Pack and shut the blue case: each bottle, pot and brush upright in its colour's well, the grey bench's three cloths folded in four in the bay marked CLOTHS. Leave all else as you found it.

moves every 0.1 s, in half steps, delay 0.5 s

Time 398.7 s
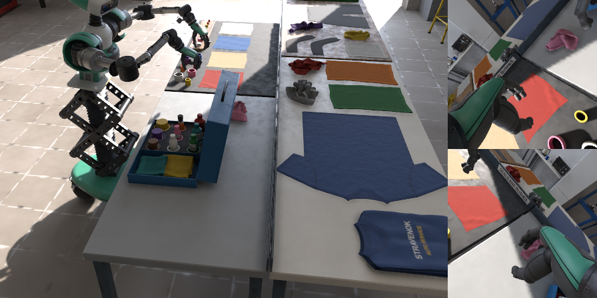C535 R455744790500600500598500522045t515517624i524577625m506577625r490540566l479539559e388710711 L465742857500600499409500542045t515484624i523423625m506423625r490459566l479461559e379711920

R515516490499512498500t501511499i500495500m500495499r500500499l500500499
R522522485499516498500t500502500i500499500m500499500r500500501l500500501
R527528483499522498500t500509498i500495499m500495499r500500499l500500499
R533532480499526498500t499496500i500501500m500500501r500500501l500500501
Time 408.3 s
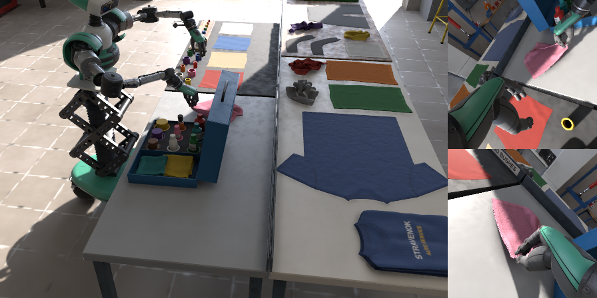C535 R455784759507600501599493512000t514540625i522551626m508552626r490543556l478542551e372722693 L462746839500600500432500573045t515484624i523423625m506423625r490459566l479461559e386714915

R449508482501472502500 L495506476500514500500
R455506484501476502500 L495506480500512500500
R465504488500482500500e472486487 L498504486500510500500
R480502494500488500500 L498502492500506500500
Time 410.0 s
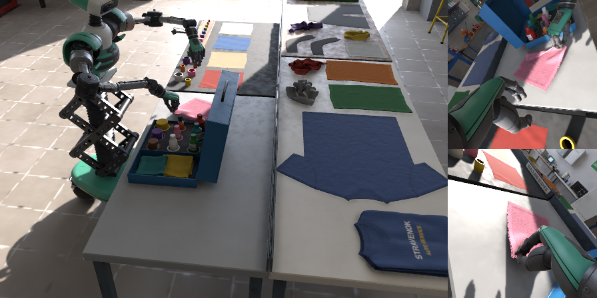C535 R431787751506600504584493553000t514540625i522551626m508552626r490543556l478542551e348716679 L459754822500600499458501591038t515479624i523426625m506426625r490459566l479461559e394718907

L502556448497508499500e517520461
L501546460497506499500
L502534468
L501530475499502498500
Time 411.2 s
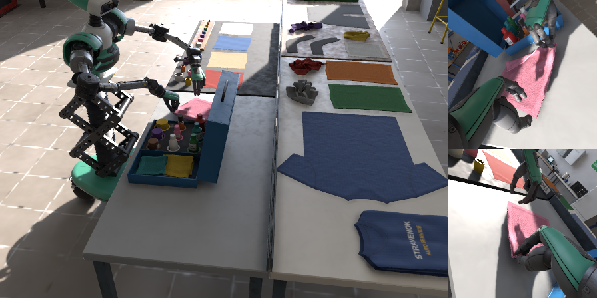C535 R431787751506600504584493553000t514540625i522551626m508552626r490543556l478542551e348716679 L460784794501600495475505597037t515479624i523428625m506427625r490460566l478461560e404732885

L500520500
L501520502
L498518501
L498518501
L500516500
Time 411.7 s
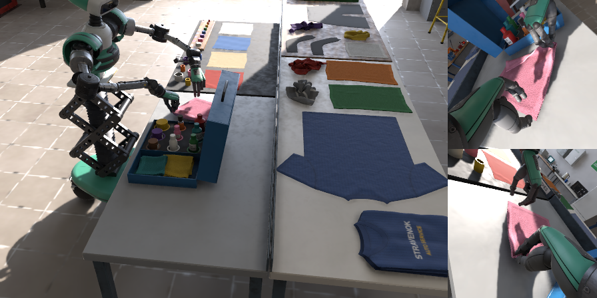C535 R431787751506600504584493553000t514540625i522551626m508552626r490543556l478542551e348716679 L460785793501600495475505597037t515479624i523428625m506427625r490460566l478461560e404732884

L500514500
L500512500
L498510501
L498506501
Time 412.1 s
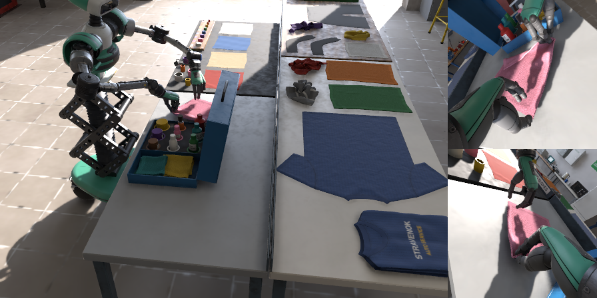C535 R432787751506600504584493553000t514540625i522551626m508552626r490543556l478542551e348716679 L460789793501600495475505597037t515479624i523428625m506427625r490460566l478461560e403734884

hold
Lt500501501m500500501
R500500500 Li501499500
Lt500498500i501502500m500502500
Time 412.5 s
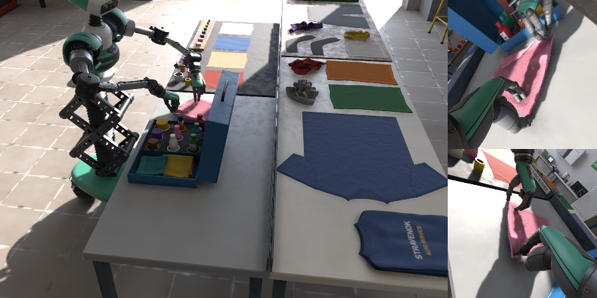C535 R431787751506600504584493553000t514540625i522551626m508552626r490543556l478542551e348716679 L460792793501600495475505597036t515479624i523428625m506427625r490460566l478461560e403736883

Lt500495500i500504500m500505500
hold
Lt500496500i500504500m500505500
Lt500496500i500504500m500505500
Lt500496500i500504500m500505500
Li500504500m500505500
L501506502500500500500t500496500i500505500m500505500
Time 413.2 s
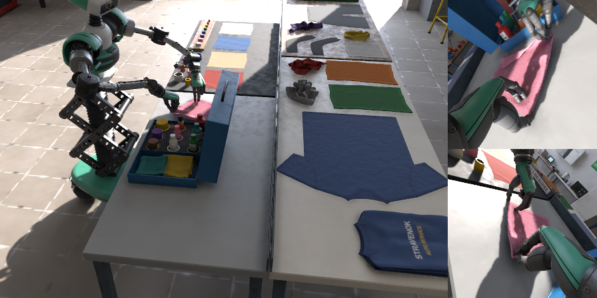C535 R431787751506600504584493553000t514540625i522551626m508552626r490543556l478542551e348716679 L460793793501600495475505597034t515478624i524429625m506429625r490460566l478461560e403736883

Lt500496500m500505500
Lt500496500i500505500m500505500
Lt500496500i500505500m500505500
Lt500496500i500505500m500505500
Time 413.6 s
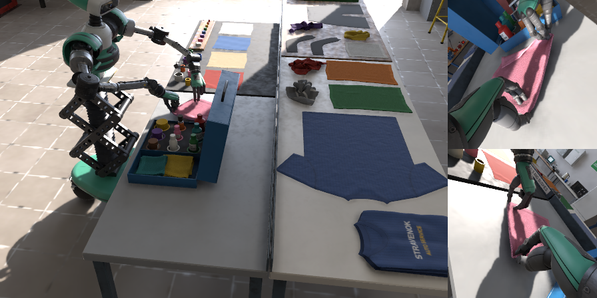C535 R431787751506600504584493553000t514540625i522551626m508552626r490543556l478542551e348716679 L460793793501600495475505597023t515473624i524434625m506435625r490460566l478461560e403736883

Lt500496500i500505500m500505500
Lt500496500i500505500m500505500
Lt500495500i500506500m500505500
Lt500495500i500506500m500505500
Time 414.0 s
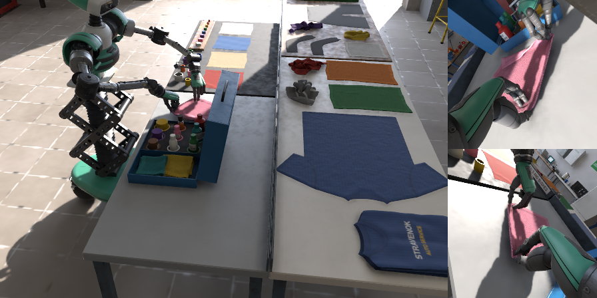C535 R431787751506600504584493553000t514540625i522551626m508552626r490543556l478542551e348716679 L460793793502600495475506597014t515468624i524439625m506441625r490460566l478461560e403736883

Lt500495500i500506499m500505500
Lt500493500i499506499m500501500
hold
Lt501487496i498506498m499506497r500499499l501500499
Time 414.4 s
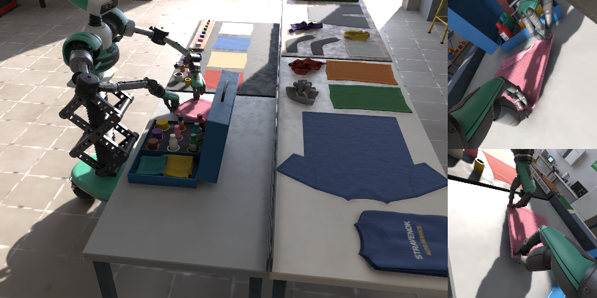C535 R431787751506600504584493553000t514540625i522551626m508552626r490543556l478542551e348716679 L460792793502600494475506597004t515464624i524444626m507446625r490460566l478461560e403736883

Lt502478490i497509496m498512494r500500498l501500497
L498508501t503471486i496511495m498516492r500500497
Lr500500497l501500497
Lr500500497l501500497
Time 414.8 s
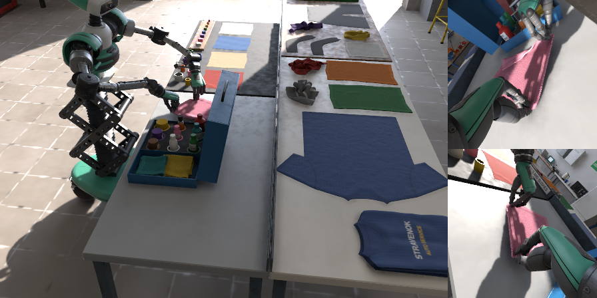C535 R431787751506600504584493553000t514540625i522551626m508552626r490543556l478542551e348716679 L460792793502600494475506597000t515462626i524450626m507449626r490460566l478461560e403736883

Li499514494r500500497
Lr500500497l500500498
Lr499500497l500500498
Li497512494l500500498
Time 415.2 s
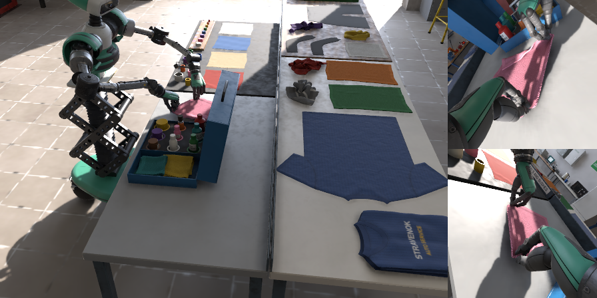C535 R431787751506600504584493553000t514540625i522551626m508552626r490543556l478542551e348716679 L460792793502600495475506597000t514457624i523453625m505450625r491460564l479461558e403736883

L499506503r500499498l500499498
Li496510495
Li496507497l500499499
Lr499499499l500499499
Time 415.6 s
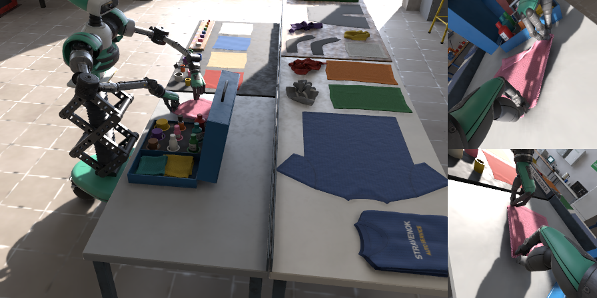C535 R431787751506600504584493553000t514540625i522551626m508552626r490543556l478542551e348716679 L460792793502600495475506597000t514457624i522453625m506450625r491460560l480461555e403736883

R500496500500502500500 L499500503
R500492500500504500500 L499494503501496502500t504475488r499499499l500499499
R500490500500506500500 L498490501r500498499
R500488500500506500500 L498484501500496500500
R498488501500506500500 L496480500500496500500
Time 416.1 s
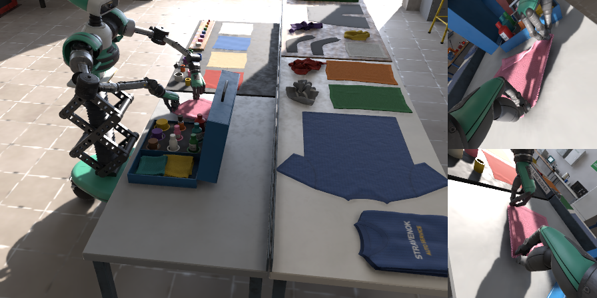C535 R431787751506600504584493553000t514540625i522551626m508552626r490543556l478542551e348716679 L460792793502600495475506597000t514457624i524457623m506450625r491460557l479460552e403736883

R498488501500506500500 L496478502500494500500t503479490
R500486500500506500500 L496472502500492500500
R500484500500508500500 L496466500500490500500e502478513
R500482500500510500500 L496462500500490500500
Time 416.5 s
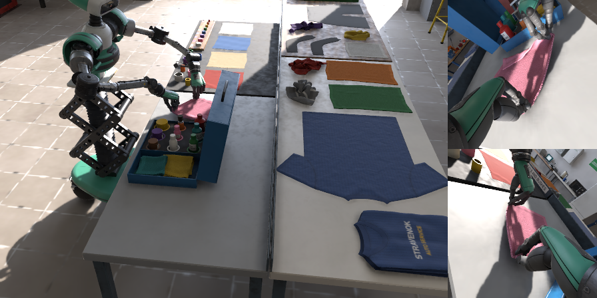C535 R431786751506600503586493551000t514540625i522551626m508552626r490543556l478542551e348716679 L460791793501600495473505596000t514453623i525456624m506453624r490458556l478459551e403735884

R500480500500512500500 L496462500500492500500t500501500i498496501m501498500r500501503l501501502
R498482501500510500500 L496470500500494500500r500502505l501501504
R498486501500508500500 L496478500500494500500r500502505l501501505
Lt501499499i500499500m499500499r500500502l500500502
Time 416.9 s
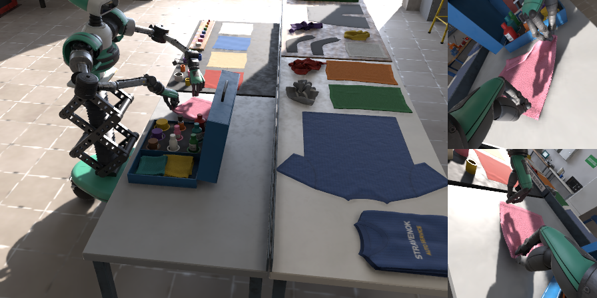C535 R431782750506600503588493546000t514540625i522551626m508552626r490543556l478542551e347716679 L459786793502600495468505595000t515453623i525455624m506453624r490457556l478459551e403732887

R500498500 Lt500501500i501498500m499499500
L501500502r500500501
Lt500501500r500500501l500501501
Li501498501
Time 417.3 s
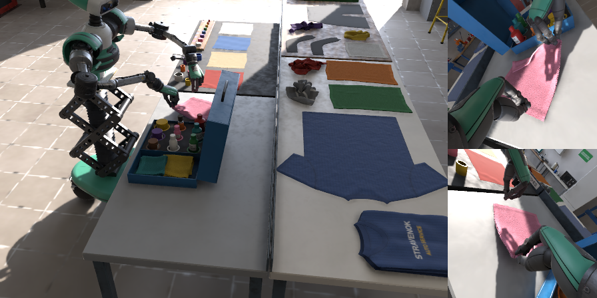C535 R431779750507600503591493540000t514540625i522551626m508552626r490543556l478542551e347715679 L458779793502600495463505593000t515454623i524452625m506451625r490458558l479459553e403730888

Lm499499501
Lt499501500i501497501r500500499l501500499
L499502498t499505500i502495501m499496501r499500500l501500500
L498508496501502502500t499517502i503485503m500485503r500500502l501500501
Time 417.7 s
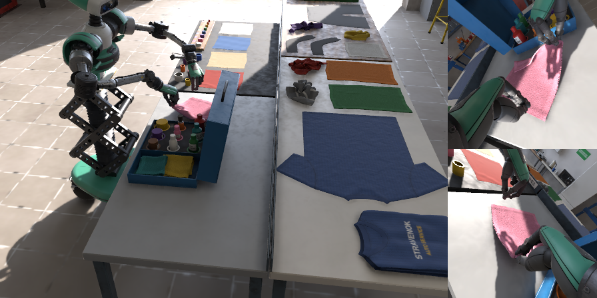C535 R431778750507600503592493538000t514540625i522551626m508552626r490543556l478542551e347715679 L458778793502600495462505592000t514455623i524452625m505450625r490459561l478460555e403729889

L497514493t499530502i502473502m499474503l500500504
L497516493499504503500t500529500i501472500m501473500r500500502
L497516493500504504500t500519499i499484498r500500502l500500502
L498516492500504504500i498490498r500500502
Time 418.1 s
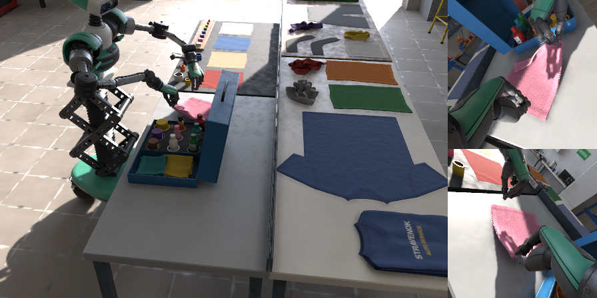C535 R431778750507600503592493538000t514540625i522551626m508552626r490543556l478542551e347715679 L458778793502600495462505592000t514454622i525450626m504450625r490459561l479460555e403729889

L496516491t501502500i498496499m501498499
L497516493499502503500t501500501r500501501
L497516493500504504500r500501501
L498516492500504504500m500501500
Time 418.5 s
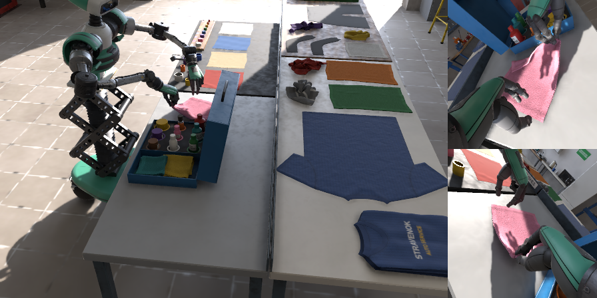C535 R431778750507600503592493538000t514540625i522551626m508552626r490543556l478542551e347715679 L457781792500600495464505593044t514483624i527425627m504423627r490459564l479460559e403730887

L497516493499504503500
L497514493499502503500t501499500i499501499m501501499
L497510495
Lm501500500
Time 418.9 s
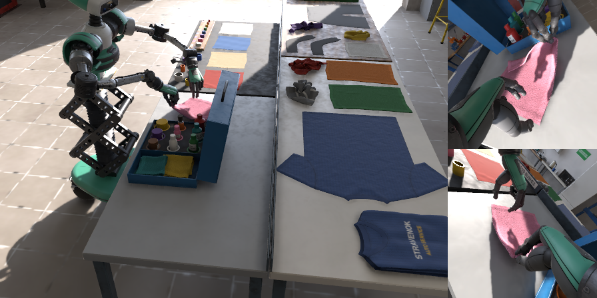C535 R431778751507600503592493538000t514540625i522551626m508552626r490543556l478542551e347715679 L457784790497600495466504594053t514487624i525419626m505419626r490460566l479461559e404732885

L500500500500502500500
hold
hold
hold
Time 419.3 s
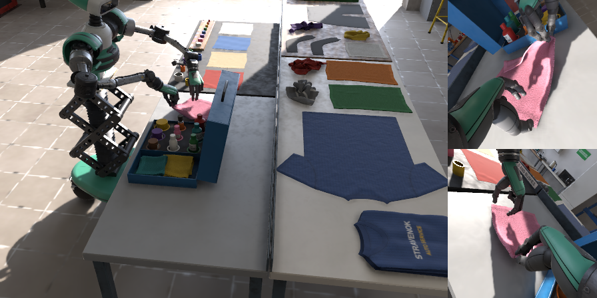C535 R431778751507600503592493538000t514540625i522551626m508552626r490543556l478542551e347715679 L456788789495600495468503595052t515487624i524420625m506420625r490460566l479461559e404734882

L500504500
L500510500
L498514501
L498516501
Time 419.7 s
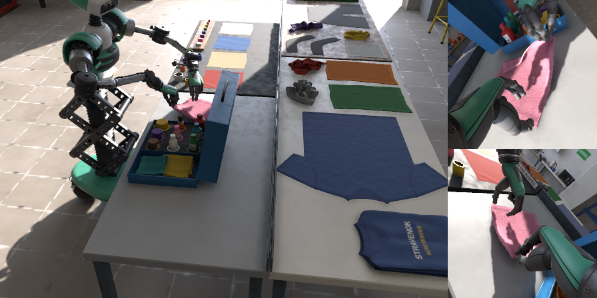C535 R431778751507600503592493538000t514540625i522551626m508552626r490543556l478542551e347715679 L456788788494600495468503595052t515487624i524420625m507420626r490460566l479461559e404734882

L500514500
L500510500
L500508500
L500510500
hold
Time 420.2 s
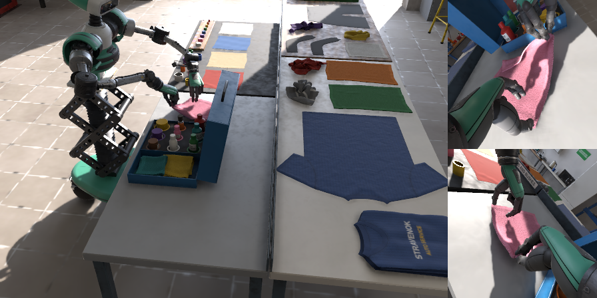C535 R431778750507600503592493538000t514540625i522551626m508552626r490543556l478542551e347715679 L456790789494600495468503595052t515487624i524420625m507420626r490460566l479461559e404735882

Lm499500500
L498508501
hold
Lt500496500i500502500m500502500
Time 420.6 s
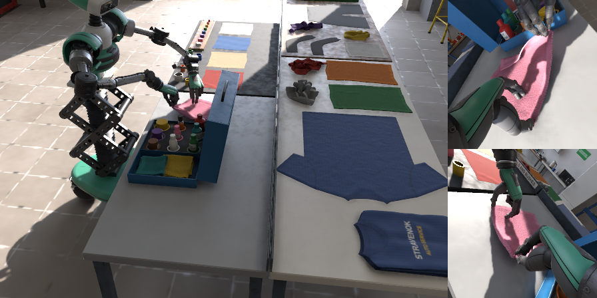C535 R431778750507600503592493538000t514540625i522551626m508552626r490543556l478542551e347715679 L456792789495600495468503595052t515487624i524420625m507420625r490460566l479461559e403736881

R502502504 L499506503t500494500i500504500m500504500
R503506507
R504510509 Li500504500m500504500
R505512511 L500504500t500496500i500504500m500504500
R505514511 Li500504500m500504500
R505514511 Lt500496500i500504500m500504500
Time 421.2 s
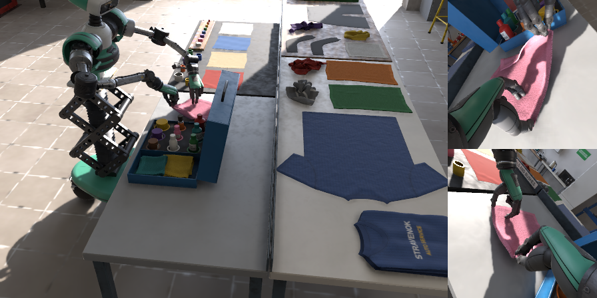C535 R431778751507600503592493538000t514540625i522551626m508552626r490543556l478542551e347715679 L456792788495600495468503595052t515487624i523421625m506421625r490460566l479461559e403736881

R503512512 Lt500496500i500504500m500504500
R503512512
R505512511 Lt500496500i500504500m500504500
R504510509 Lt500496500
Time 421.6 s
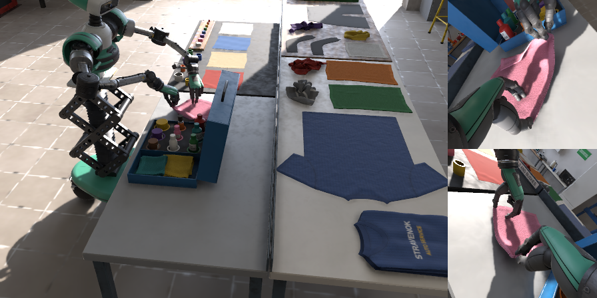C535 R432780752507600503592493538000t514540625i522551626m508552626r490543556l478542551e349716680 L456792789495600495468503595043t515483624i523426625m506425625r490460566l479461559e403736881

R503508507 Lt500496500i500503500m500504500
R503506507 Lt500496500i500503500m500503501
R503506505 Lt500496500i500504500m500503501
R502504504 Lt500496500m500504500
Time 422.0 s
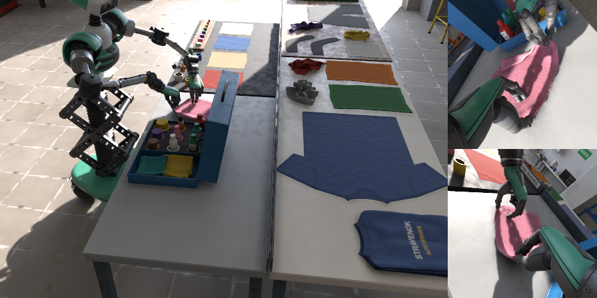C535 R433783755507600503592493538000t514540625i522551626m508552626r490543556l478542551e352717681 L456792788495600495468503595035t515480624i523430625m506430625r490460566l479461559e403736881

R501502502 Lt500496500i500504500m500505500
Lt500495500i500504500
Li500504500m500504500
Lt500495500i500504500m500504500
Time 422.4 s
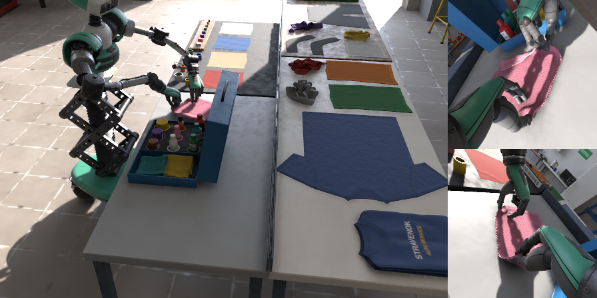C535 R434785757507600503592493538000t514540625i522551626m508552626r490543556l478542551e354719682 L456792788495600495468503595028t515477624i523434625m506433625r490460566l479461559e403736881

Lt500495500i500504500m500504500
R500500500 Lt500495500i500504500m500504500
Lt500495500i500504500m500504500
Lt500495500i500504500m500504500
